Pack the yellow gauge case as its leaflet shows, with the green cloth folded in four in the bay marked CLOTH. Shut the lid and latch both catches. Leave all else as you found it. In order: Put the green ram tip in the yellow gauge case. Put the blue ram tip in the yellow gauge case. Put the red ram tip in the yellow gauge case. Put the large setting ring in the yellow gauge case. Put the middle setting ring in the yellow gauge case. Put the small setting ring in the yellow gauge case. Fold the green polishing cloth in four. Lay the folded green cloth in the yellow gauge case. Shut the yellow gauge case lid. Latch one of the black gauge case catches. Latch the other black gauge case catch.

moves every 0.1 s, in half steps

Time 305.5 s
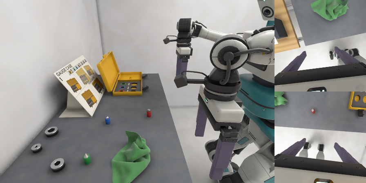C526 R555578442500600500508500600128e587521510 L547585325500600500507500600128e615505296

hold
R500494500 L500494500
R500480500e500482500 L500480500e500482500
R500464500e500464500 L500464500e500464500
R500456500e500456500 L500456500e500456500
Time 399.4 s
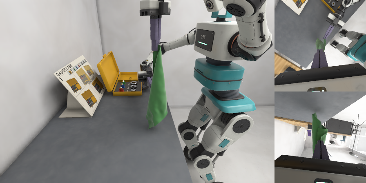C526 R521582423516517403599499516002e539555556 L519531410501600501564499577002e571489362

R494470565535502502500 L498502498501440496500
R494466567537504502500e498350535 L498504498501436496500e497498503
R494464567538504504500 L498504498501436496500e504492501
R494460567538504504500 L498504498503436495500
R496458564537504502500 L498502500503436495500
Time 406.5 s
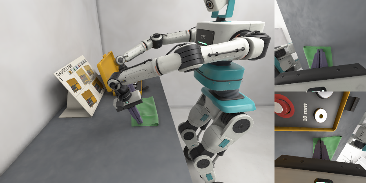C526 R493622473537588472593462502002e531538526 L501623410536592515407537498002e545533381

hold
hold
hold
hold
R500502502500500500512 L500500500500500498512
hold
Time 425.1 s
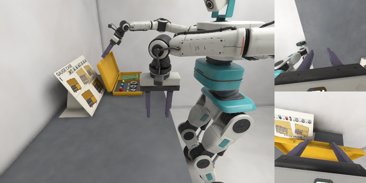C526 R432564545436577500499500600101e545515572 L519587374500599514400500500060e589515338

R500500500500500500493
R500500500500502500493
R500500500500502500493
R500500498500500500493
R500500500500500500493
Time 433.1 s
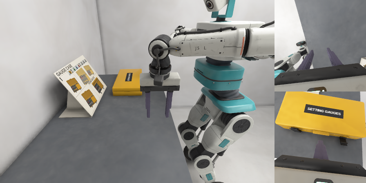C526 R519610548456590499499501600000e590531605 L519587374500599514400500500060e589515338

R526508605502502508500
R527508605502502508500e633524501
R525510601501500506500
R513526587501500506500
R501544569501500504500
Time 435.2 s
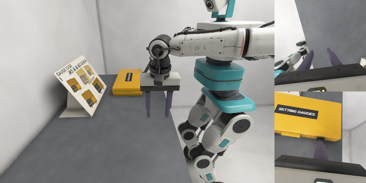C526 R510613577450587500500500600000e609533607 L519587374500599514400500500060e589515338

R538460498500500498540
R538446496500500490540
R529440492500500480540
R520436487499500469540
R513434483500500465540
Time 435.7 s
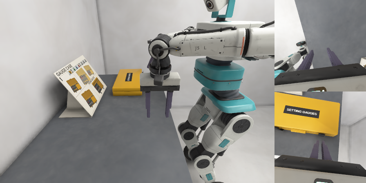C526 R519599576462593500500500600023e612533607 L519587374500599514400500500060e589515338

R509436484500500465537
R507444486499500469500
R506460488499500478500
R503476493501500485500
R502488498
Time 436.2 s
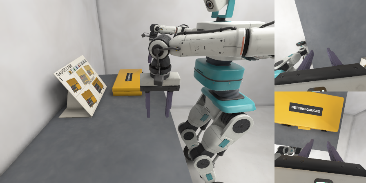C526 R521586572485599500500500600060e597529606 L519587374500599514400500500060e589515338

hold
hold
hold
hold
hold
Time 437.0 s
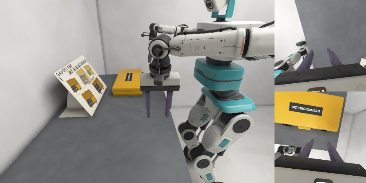C526 R521585572486599500500500600060e596529606 L519587374500599514400500500060e589515338

done
